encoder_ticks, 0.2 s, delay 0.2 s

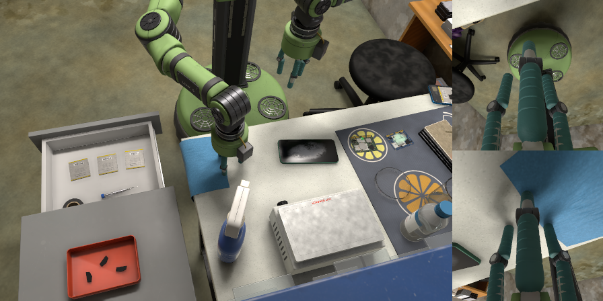R joints 77 28 -68 59 74 -96 32, 604 -215 273, 0 4 -100, -7 -100 -4, 49. L joints 105 13 -94 92 105 -89 90, 445 -15 379, 1 0 -100, 21 -98 0, 47. Torso joints 561. Camera 1010 -369 1051, -48 17 -86, 25 97 5
2926,2364,1269,2716,2894,960,2412,49,3248,2193,976,3091,3240,1037,3075,47,561

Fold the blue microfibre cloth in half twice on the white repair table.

2937,2287,1243,2705,2900,971,2481,49,3248,2192,976,3088,3241,1036,3073,47,560
